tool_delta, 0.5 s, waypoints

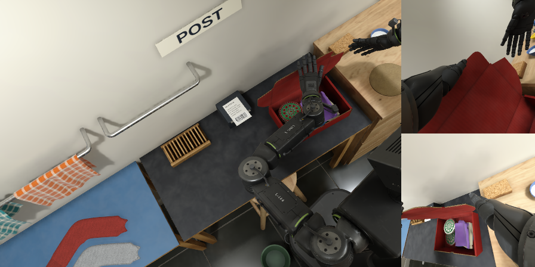R 356 1248 731, -73 34 -59, -30 62 72, 25, tips 47 87 62, 23 121 81, 4 128 85, -15 121 82, -34 104 71. L 170 1240 652, -3 82 57, -6 57 -82, 25, tips 46 -87 62, 21 -121 81, 4 -129 85, -15 -122 82, -33 -103 72. Base. Camera 1502, -18 92 35, 98 19 0

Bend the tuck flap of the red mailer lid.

R500501500500500500501t500500500i500499501m500500500r500500500l500501499 L496497513499500500499t500500500i502501498m500500500r501500500l500499498 B500500500
